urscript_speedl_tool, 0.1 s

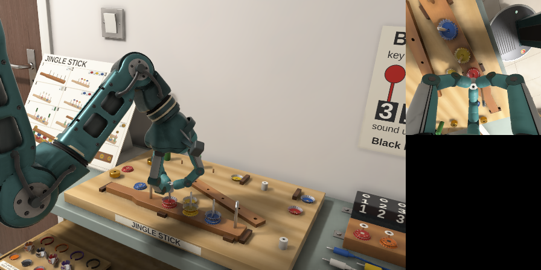R -49 338 633, 0 100 0, -100 0 -8, 10, tips 0 -13 135, 12 7 135, -11 6 136. Base. Camera 414, 2 33 95, 100 -5 0

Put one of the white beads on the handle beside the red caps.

speedl(in_tool([0.001, 0.001, 0.057, 0.00, 0.00, 0.00]), a=5)
rq_move(255)
set_thumb([0.000, 0.000, 0.000])
set_index([0.000, 0.000, 0.000])
set_middle([0.000, 0.000, 0.000])
set_base([0.000, 0.000, 0.00])
